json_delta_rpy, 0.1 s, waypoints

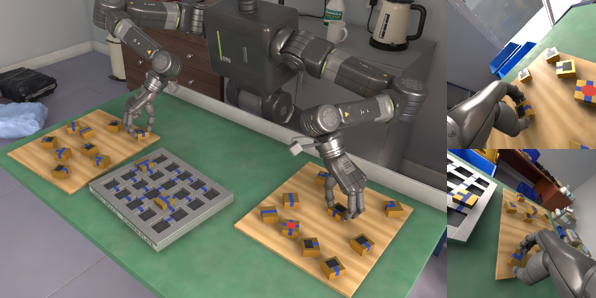R 466 -62 31, 0 0 -100, 94 -34 0, 30, tips 15 25 124, 23 70 125, 7 69 125, -10 40 60, -21 40 55. L 356 571 31, 0 0 -100, -12 -99 0, 30, tips 15 -25 124, 24 -70 125, 7 -70 124, -10 -40 61, -21 -39 55. Base. Camera 1071 874 704, -59 -57 -57, -69 72 0

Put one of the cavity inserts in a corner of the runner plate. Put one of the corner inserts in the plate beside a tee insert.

{"right": {"position": {"x": -0.1, "y": 0.2, "z": 1.1}, "rotation": {"roll": -0.1, "pitch": 0.0, "yaw": 0.1}, "grip": 0.16, "thumb": {"thumb_x": 2.0, "thumb_y": 28.0, "thumb_z": -9.0}, "index": {"index_x": -1.0, "index_y": -14.0, "index_z": -4.0}, "middle": {"middle_x": -1.0, "middle_y": -14.0, "middle_z": -5.0}, "ring": {"ring_x": 0.0, "ring_y": 0.9, "ring_z": -2.4}, "little": {"little_x": 0.0, "little_y": -0.5, "little_z": -1.4}}, "left": {"position": {"x": 0.6, "y": -0.6, "z": 1.6}, "rotation": {"roll": 0.0, "pitch": 0.0, "yaw": 0.8}, "grip": 0.16, "thumb": {"thumb_x": 4.0, "thumb_y": -33.0, "thumb_z": -13.0}, "index": {"index_x": -2.0, "index_y": 18.0, "index_z": -5.0}, "middle": {"middle_x": -2.0, "middle_y": 16.0, "middle_z": -6.0}, "ring": {"ring_x": -0.1, "ring_y": -0.1, "ring_z": -2.1}, "little": {"little_x": 0.0, "little_y": 0.0, "little_z": -2.0}}, "base": {"forward": 0.0, "left": 0.3, "turn_left": 0.0}}
